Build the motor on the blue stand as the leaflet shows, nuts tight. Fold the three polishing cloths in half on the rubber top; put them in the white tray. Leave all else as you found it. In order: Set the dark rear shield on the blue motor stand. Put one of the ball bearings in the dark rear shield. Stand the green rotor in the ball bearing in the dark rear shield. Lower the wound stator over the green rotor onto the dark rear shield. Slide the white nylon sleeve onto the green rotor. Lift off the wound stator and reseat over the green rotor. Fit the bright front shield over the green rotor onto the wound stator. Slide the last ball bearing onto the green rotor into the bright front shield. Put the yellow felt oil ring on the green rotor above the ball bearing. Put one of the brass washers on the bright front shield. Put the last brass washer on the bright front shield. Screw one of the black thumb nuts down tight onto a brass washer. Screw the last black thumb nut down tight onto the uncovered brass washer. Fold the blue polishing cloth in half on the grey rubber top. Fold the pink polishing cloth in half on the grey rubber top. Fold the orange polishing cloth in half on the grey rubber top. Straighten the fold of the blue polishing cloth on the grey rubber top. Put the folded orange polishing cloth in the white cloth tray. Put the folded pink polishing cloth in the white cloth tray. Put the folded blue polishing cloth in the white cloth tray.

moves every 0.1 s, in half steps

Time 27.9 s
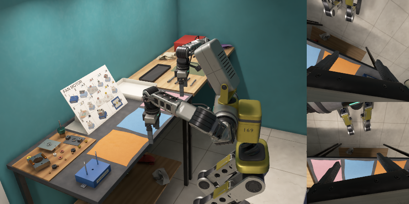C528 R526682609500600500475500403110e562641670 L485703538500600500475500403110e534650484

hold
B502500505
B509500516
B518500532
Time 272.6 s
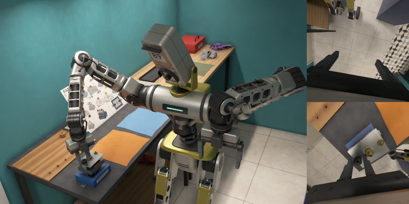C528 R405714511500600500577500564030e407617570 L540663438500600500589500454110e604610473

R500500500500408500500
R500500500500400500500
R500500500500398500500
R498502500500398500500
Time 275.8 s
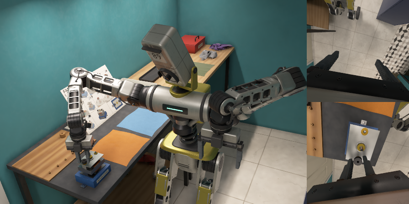C528 R405715511500600500600500494030e398641581 L540662438500600500589500454110e604610473

R500500500500500500492
hold
R500500500500500500492
hold
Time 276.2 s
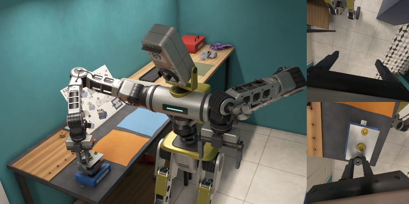C528 R406715511500600500600500494024e398641581 L540663438500600500589500454110e604610473

R500500500500504500500
R500500500500522500500
R500500500500544500500
R500500500500570500500
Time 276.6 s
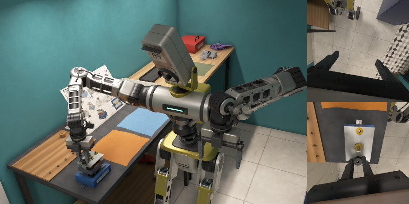C528 R406715511500600500596500471024e398640580 L540663438500600500589500454110e604610473

R498500500500592500500
R498500500500600500500e500498500
R498500500500602500500
R498500500500602500500
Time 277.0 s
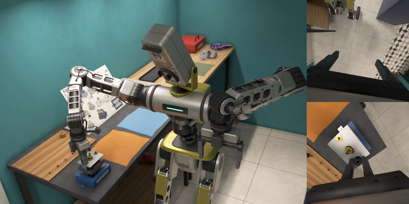C528 R406715511500600500550500414024e398639580 L540662438500600500589500454110e604610473

R498500500500602500500
R498500500500602500500
R498500500500602500500e500498498
R498500500500602500500
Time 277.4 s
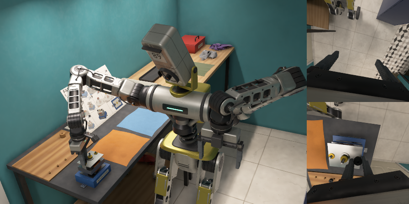C528 R406715511500600500476500403024e398638580 L540662438500600500589500454110e604610473

R498500500500602500500
R498500500500602500500
R498500500500602500500
R498500500500602500500
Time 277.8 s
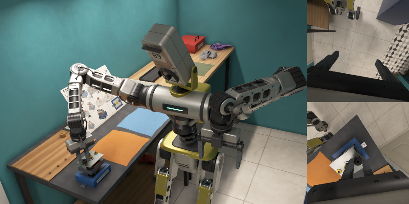C528 R406715511500600500416500447024e399635579 L540663438500600500589500454110e604610473

R498500500500602500500
R498500500500602500500
R498500500500602500500e504490496
R500500500500602500500
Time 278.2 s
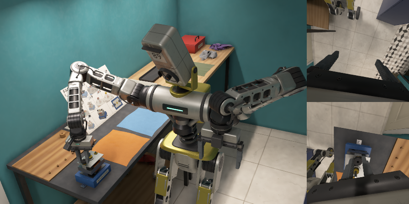C528 R405715511500600500402500520024e400633578 L540663438500600500589500454110e604610473

R500500500500602500500
R500500500500602500500
R500500500500602500500
R500500500500602500500e504486494
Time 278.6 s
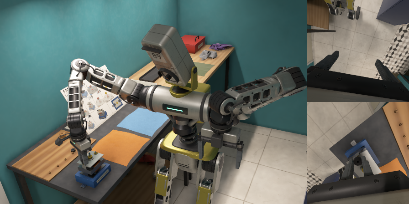C528 R405715511500600500436500577024e401629576 L540662438500600500589500454110e604610473

R500500500500602500500
R500500500500602500500
R500500500500602500500
R500500500500602500500
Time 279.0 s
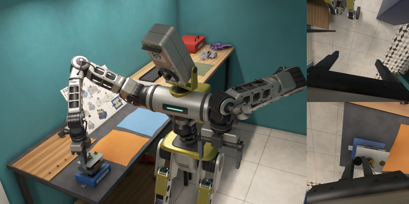C528 R405715511500600500517500599024e403625574 L540663438500600500589500454110e604610473

R500500500500602500500
R500500500500602500500
R500500500500598500500
R500500500500580500500
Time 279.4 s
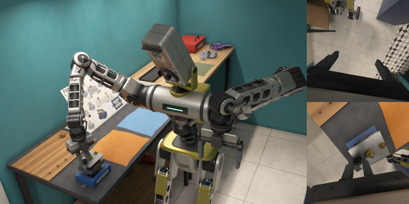C528 R405715511500600500579500562024e406619571 L540663438500600500589500454110e604610473

R500500500500558500500
R500500500500532500500
hold
hold
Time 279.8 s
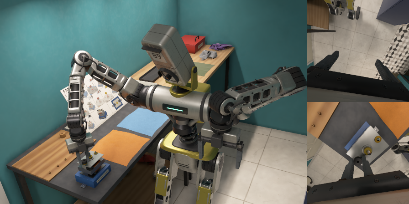C528 R405715511500600500590500544024e408617569 L540663438500600500589500454110e604610473

R500500500500500500510
R500500500500500500506
hold
hold
R500500500500496500500
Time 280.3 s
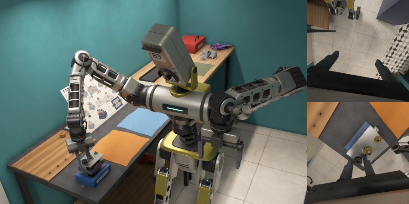C528 R405715511500600500590500544030e408617569 L540663438500600500589500454110e604610473

R500500500500478500500
R500500500500456500500e489518513
R500500500500430500500
R500500500500408500500
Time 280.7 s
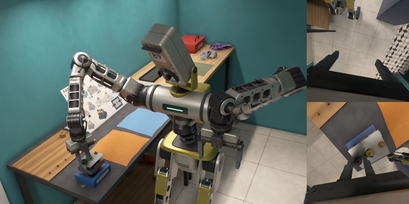C528 R405715511500600500571500570030e406620571 L540663438500600500589500454110e604610473

R500500500500400500500
R500500500500398500500
R500500500500398500500
R500500500500398500500
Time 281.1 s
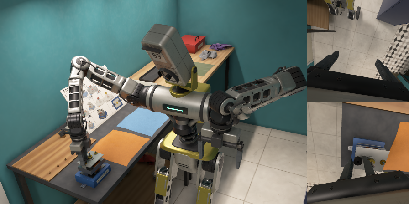C528 R405715511500600500503500600030e403625575 L540662438500600500589500454110e604610473

R500500500500398500500
R500500500500398500500
R500502500500400500500
R500500500500400500500
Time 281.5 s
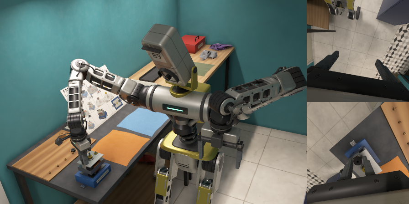C528 R405715511500600500433500574030e401629576 L540663438500600500589500454110e604610473

R500500500500398500500
R500500500500398500500
R500500500500398500500
R500500500500398500500
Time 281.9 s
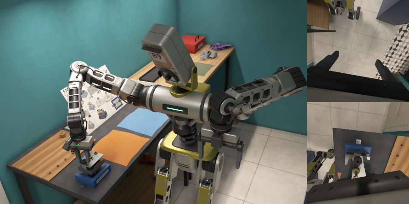C528 R405715511500600500401500516030e400633578 L540663438500600500589500454110e604610473

R500500500500398500500e493520507
R500500500500398500500
R500502500500398500500
R500500500500398500500
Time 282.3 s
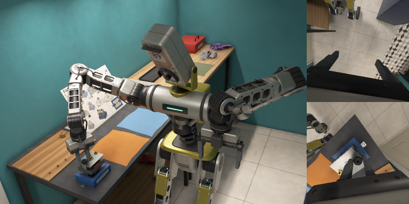C528 R405715511500600500424500435030e399636579 L540662438500600500589500454110e604610473

R500500500500398500500
R500500500500398500500
R500500500500400500500
R500500500500400500500
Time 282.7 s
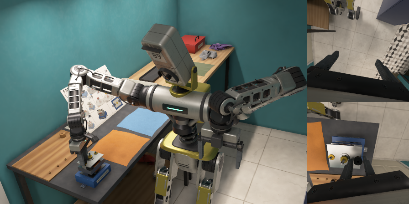C528 R405715511500600500490499401030e398638580 L540663438500600500589500454110e604610473

R500500500502398500500e496514502
R500500500502398500500
R498500500500398500500
R500500500500398500500
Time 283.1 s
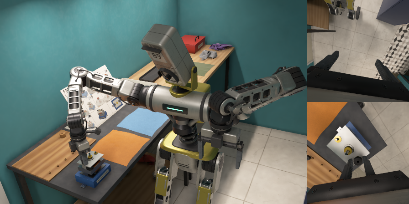C528 R405715511500600500562500422030e398640580 L540663438500600500589500454110e604610473

R500500500500398500500
R500500500500402500500
R500500500500420500500
R500500500500442500500
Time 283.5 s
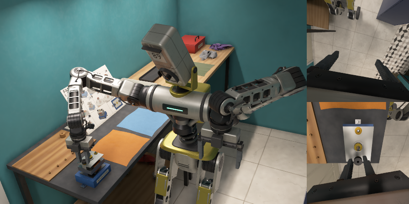C528 R405715511500600500598500480030e398641581 L540663438500600500589500454110e604610473

R500500500500468500500
hold
hold
R500500500500502500470
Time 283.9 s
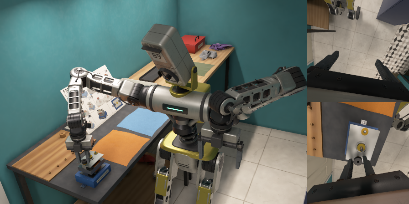C528 R405715511500600500600500494030e398641581 L540663438500600500589500454110e604610473

hold
R500500500500500500500
hold
hold
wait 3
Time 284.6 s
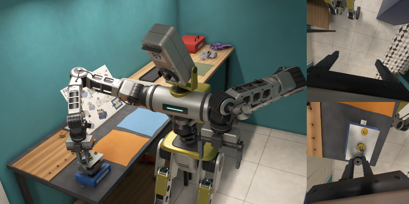C528 R406715511500600500600500494024e398641581 L540663438500600500589500454110e604610473

R500500500500522500500
R500500500500546500500
R500500500500570500500e500500498
R500500500500590500500
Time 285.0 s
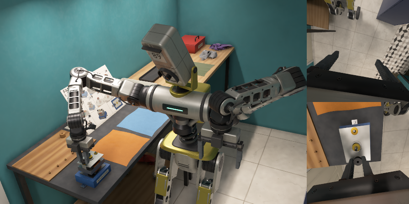C528 R406715511500600500593500463024e398641581 L540663438500600500589500454110e604610473

R498500500500600500500
R498500500500602500500
R498500500500602500500
R498500500500602500500e500498498
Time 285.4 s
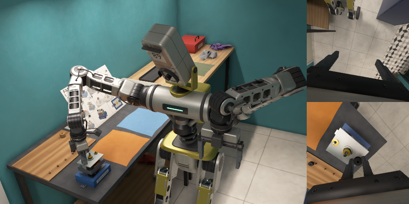C528 R406715511500600500542500409024e398639580 L540663438500600500589500454110e604610473

R498500500500602500500
R498500500500600500500
R498500500500582500500
R498500500500558500500
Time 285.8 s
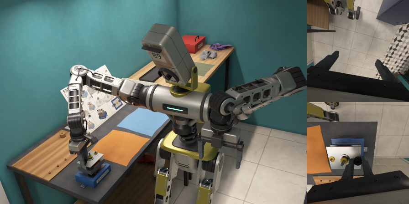C528 R406715511500600500469500405024e398638580 L540663438500600500589500454110e604610473

R498500500500532500500
hold
hold
R498500500500520500500
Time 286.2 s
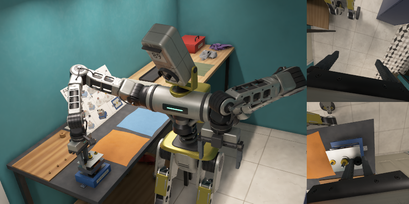C528 R406715511500600500460500408024e399637579 L540663438500600500589500454110e604610473

R498500500500546500500
R498500500500572500500
R498500500500592500500
R498500500500600500500e502496500
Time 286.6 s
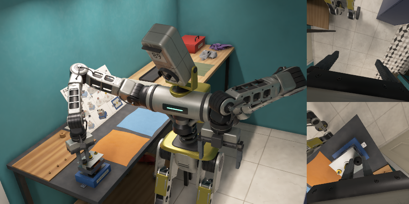C528 R406715511500600500421500439024e399635579 L540663438500600500589500454110e604610473

R498500500500602500500
R498500500500604500500
R500500500500606500500
R500500500500606500500
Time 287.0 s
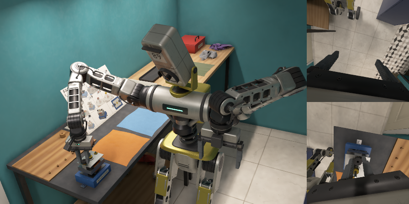C528 R405715511500600500402500520025e400633578 L540662438500600500589500454110e604610473

R500500500500602500500
R500500500500582500500
R500500500500560500500
R500500500500536500500
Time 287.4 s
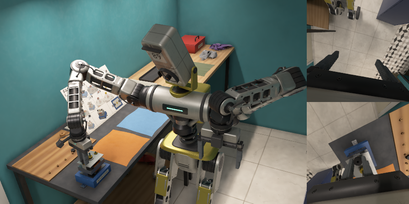C528 R405715511500600500425500566024e401630577 L540663438500600500589500454110e604610473

hold
hold
R500500500500526500500
R500500500500546500500e500498500
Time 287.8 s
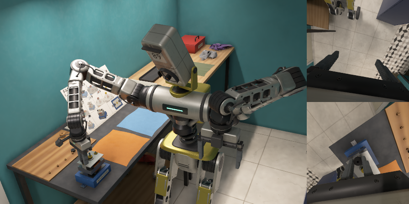C528 R405715511500600500435500576024e401630576 L540662438500600500589500454110e604610473

R500500500500534500500
hold
R500500500500504500500
hold
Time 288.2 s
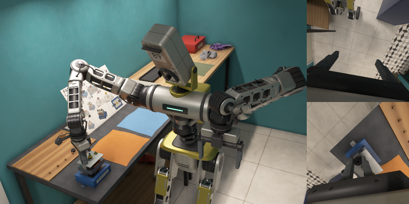C528 R405715511500600500443500582024e401630576 L540663438500600500589500454110e604610473

hold
R500500500500524500500
R500500500500544500500
R500500500500532500500
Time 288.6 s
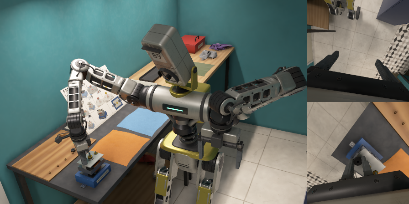C528 R405715511500600500459500591023e401629576 L540663438500600500589500454110e604610473

R500500500500512500500
hold
hold
R500500500500526500500
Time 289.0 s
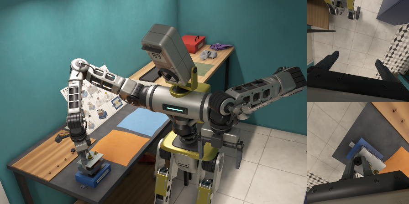C528 R405715511500600500462500593023e401628576 L540663438500600500589500454110e604610473

R500500500500546500500
R500500500500536500500
hold
hold
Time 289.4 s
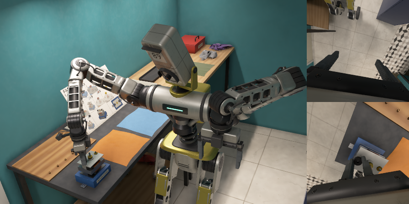C528 R405715511500600500481500598024e402627575 L540663438500600500589500454110e604610473

R500498500
R500496500
hold
R500494500
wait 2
R500494500500502502510
R500494500500502502506
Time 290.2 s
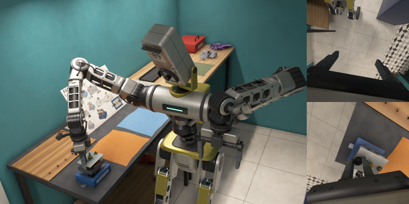C528 R405715511500600500481500598034e402627576 L540662438500600500589500454110e604610473

hold
hold
hold
hold
R500488500
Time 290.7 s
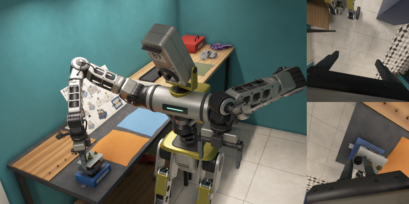C528 R405714511500600500482500598030e402627576 L540663438500600500589500454110e604610473

R500472500
R500456502
R498448506500496500500
R488460521500486500500
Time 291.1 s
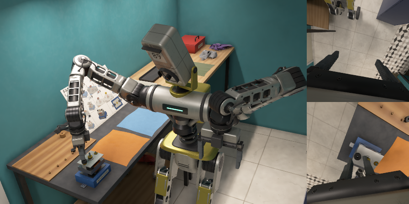C528 R405705512499600500481500598030e404625579 L540663438500600500589500454110e604610473

R477482538500476498500
R472502548500470498500
R472514550502468500500
R474520550502466502500
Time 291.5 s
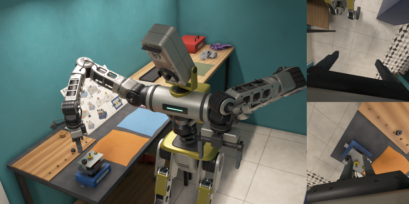C528 R400704521500600500461501592030e404633591 L540662438500600500589500454110e604610473

R474522550502466502503
R474520552500466500500
R472518552500466500500
R472518552502468500500
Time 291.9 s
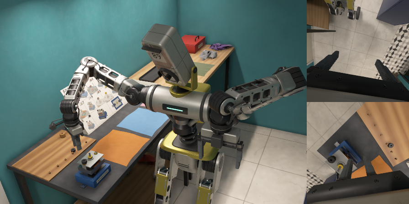C528 R394709532500600499438501579033e408634600 L540663438500600500589500454110e604610473

R472520550502468500500
R472520550500466500500
R472520552500466500500
R472518552500466502500
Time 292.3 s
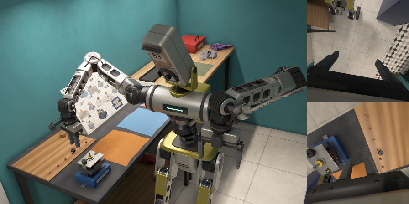C528 R388713543500600500421501561033e413631605 L540663438500600500589500454110e604610473

R472518550500466502500
R472518550502468500500
R472520550502468500500
R474520548500468500500
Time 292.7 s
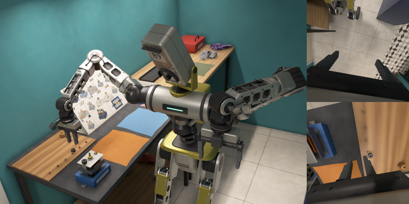C528 R382718554500600500408500540033e416629608 L540663438500600500589500454110e604610473

R474518546500468500503
R476518542500472500500
R479522538500474500500
R483534531500480500500
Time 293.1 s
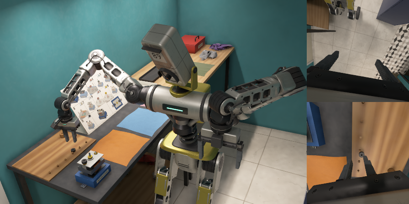C528 R377722564500600500402500519033e417630611 L540663438500600500589500454110e604610473

R486546523500486502500
R493550513502492502500
R498546506502496500500
R500540500
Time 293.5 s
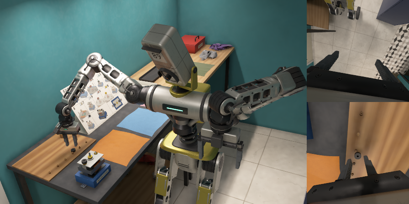C528 R375732567500600500401500511036e414634609 L540663438500600500589500454110e604610473

R500534500
R500528500
R500522500
R500516500
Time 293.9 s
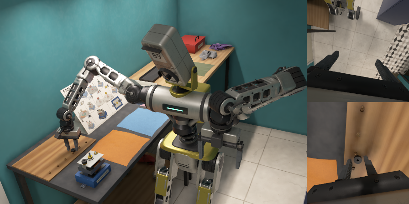C528 R375738567500600500401500511036e412637608 L540663438500600500589500454110e604610473

R500510500
hold
hold
R500500500
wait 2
R500500500500500500492
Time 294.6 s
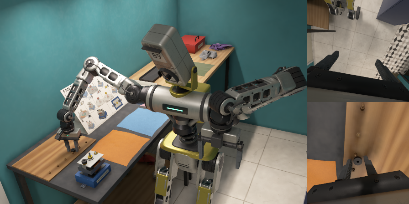C528 R375740567500600500401500511036e411638607 L540663438500600500589500454110e604610473

hold
R500500500500500500492
hold
R500500500500500500492
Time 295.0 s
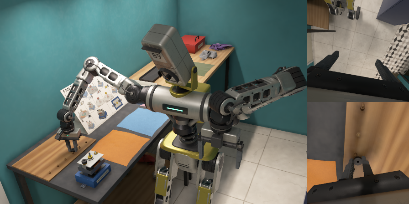C528 R375740567500600500401500511024e411638607 L540663438500600500589500454110e604610473

hold
hold
hold
R500486500
R500472500
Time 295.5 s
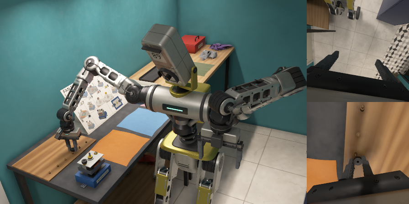C528 R375738567500600500401500511024e412637608 L540663438500600500589500454110e604610473

R500456500500498500500
R502446498500496500500
R506446495500486500500
R511454491500474500500
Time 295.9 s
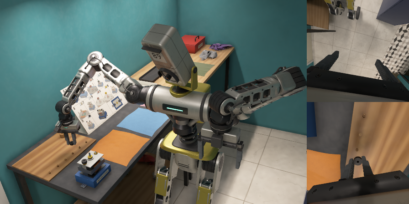C528 R376727566499600500400499503024e416632610 L540663438500600500589500454110e604610473

R513468489500468498500
R513476489500466498500
R513480487500466500500e509502511
R513480487500468500500
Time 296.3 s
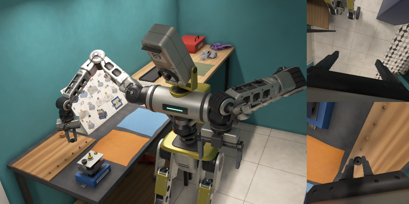C528 R379722564500600500402500478024e418631612 L540663438500600500589500454110e604610473

R515480487500468500500
R515480489500466500500
R513480489500466500500
R513480487500468498500
